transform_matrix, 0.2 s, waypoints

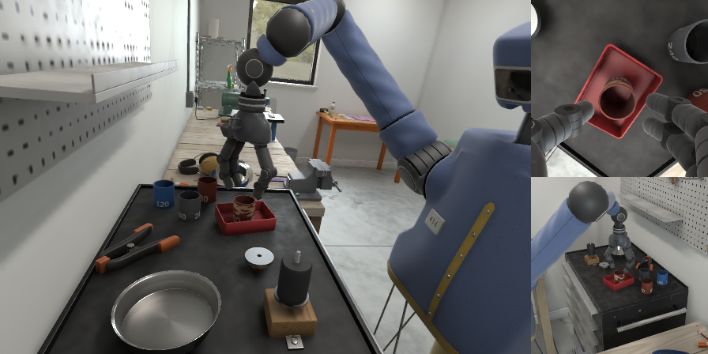R 615 -132 102, 0 1 -100, 66 -75 -1, 58, tips 0 -41 176, 15 39 178, -15 39 178. Camera 685 535 385, -16 -92 -36, -99 13 10
matrix: 0.748 0.664 -0.004 0.615 0.664 -0.748 0.007 -0.132 0.002 -0.008 -1.000 0.102; gripper: 0.058; thumb: 0.000 -0.041 0.176; index: 0.015 0.039 0.178; middle: -0.015 0.039 0.178

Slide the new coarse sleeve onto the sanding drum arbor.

matrix: 0.751 0.661 -0.003 0.633 0.661 -0.751 0.003 -0.155 0.000 -0.004 -1.000 0.117
